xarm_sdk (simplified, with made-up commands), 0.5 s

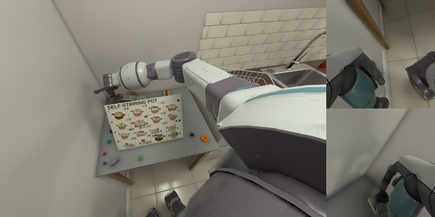R 860 -100 888, 4 1 -100, 100 -8 4, 14, tips 21 34 133, 30 81 136, 9 55 88. L 79 221 561, -45 -1 -89, -89 0 45, 30, tips 21 -33 153, 30 -83 154, 6 -83 155. Base. Head -36 51. Camera 104 -45 1532, 51 -37 -78, -59 -81 0
right.set_servo_cartesian([860.0, -99.5, 888.1, 177.7, -0.7, 85.3])
right.set_gripper_position(100)
right.move_thumb(21.2, 33.8, 133.5)
right.move_index(30.3, 81.3, 135.7)
right.move_middle(8.9, 55.0, 87.9)
left.set_servo_cartesian([79.4, 221.4, 561.3, 153.3, -0.3, -89.6])
left.set_gripper_position(211)
left.move_thumb(21.0, -33.1, 152.9)
left.move_index(29.6, -82.9, 154.4)
left.move_middle(6.0, -83.3, 154.9)
base.move(0.0, 0.0, 0.0)
head.move(-36.0, 51.0)

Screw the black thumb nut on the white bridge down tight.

right.set_servo_cartesian([859.9, -99.7, 887.9, 177.7, -0.6, 85.2])
right.set_gripper_position(0)
right.move_thumb(12.9, 45.4, 132.3)
right.move_index(37.3, 68.6, 133.7)
right.move_middle(8.9, 55.1, 87.2)
left.set_servo_cartesian([79.1, 221.4, 561.1, 153.3, -0.3, -89.6])
left.set_gripper_position(213)
left.move_thumb(21.0, -32.9, 153.0)
left.move_index(29.6, -83.6, 154.6)
left.move_middle(6.0, -83.1, 155.3)
base.move(-0.1, -0.1, 0.0)
